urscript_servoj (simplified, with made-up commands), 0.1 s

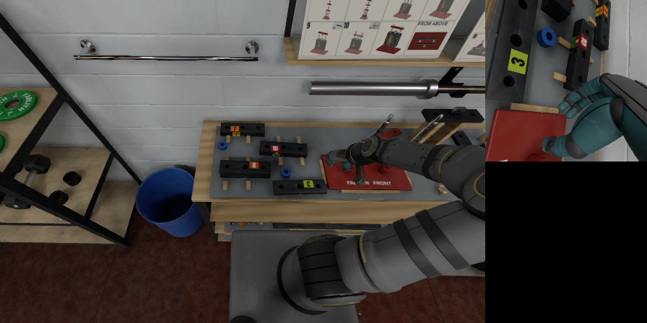R joints 85 37 56 124 -26 17 -73, 409 -178 134, 8 -39 -92, 66 71 -24, 36, tips 13 15 105, 18 64 106, 4 63 105. Torso joints 588. Base. Head 0 57. Camera 10 157 787, 54 0 -84, 0 -100 0
servoj([1.4889, 0.6514, 0.9771, 2.1575, -0.4457, 0.3005, -1.2663])
rq_move(141)
set_thumb([0.013, 0.015, 0.105])
set_index([0.018, 0.064, 0.106])
set_middle([0.004, 0.063, 0.105])
set_torso([0.588])
set_base([0.000, 0.000, 0.0000])
set_head([0.0010, 0.9984])

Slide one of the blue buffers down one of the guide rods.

servoj([1.3901, 0.7900, 0.9840, 1.9909, -0.3846, 0.5748, -1.2529])
rq_move(140)
set_thumb([0.013, 0.014, 0.105])
set_index([0.019, 0.063, 0.106])
set_middle([0.004, 0.064, 0.105])
